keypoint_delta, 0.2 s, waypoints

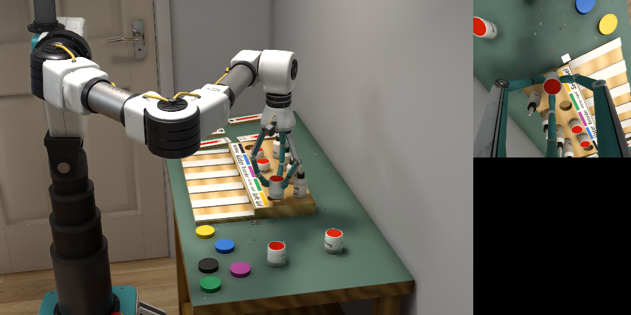R 93 744 1429, 0 100 -1, -69 0 73, 34, tips 0 -23 199, 20 12 199, -20 12 199. Base. Camera 842, 0 43 90, 100 1 0

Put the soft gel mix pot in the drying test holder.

R501518534489501512510500491t500513496i482490494m518489494 B500500500
